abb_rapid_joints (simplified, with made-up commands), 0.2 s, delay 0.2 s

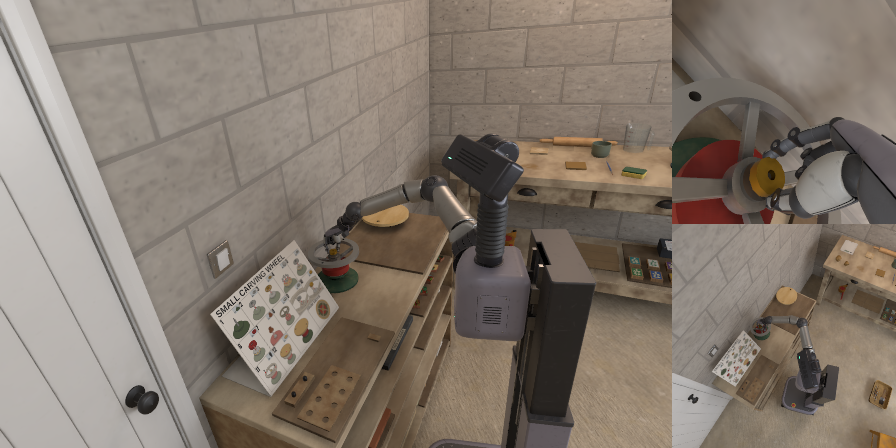R joints 138 62 21 83 -83 -34 30, 566 -422 139, 3 3 -100, 97 -25 2, 7, tips 2 26 105, 26 54 106, 5 37 59, -8 35 52. Torso joints 784. Base. Camera 179 890 976, 24 -85 -47, -97 -21 -11
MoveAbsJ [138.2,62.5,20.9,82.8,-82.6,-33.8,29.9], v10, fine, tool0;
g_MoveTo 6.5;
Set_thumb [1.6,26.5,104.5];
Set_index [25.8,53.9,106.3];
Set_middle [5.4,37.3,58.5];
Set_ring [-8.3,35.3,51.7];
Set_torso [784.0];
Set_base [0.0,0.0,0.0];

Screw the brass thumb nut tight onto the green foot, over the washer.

MoveAbsJ [138.5,62.5,20.7,83.2,-83.0,-33.9,30.3], v10, fine, tool0;
g_MoveTo 0.0;
Set_thumb [16.4,39.6,99.1];
Set_index [17.2,36.9,99.3];
Set_middle [5.4,37.3,58.2];
Set_ring [-8.3,35.3,51.0];
Set_base [-0.2,-0.1,0.0];
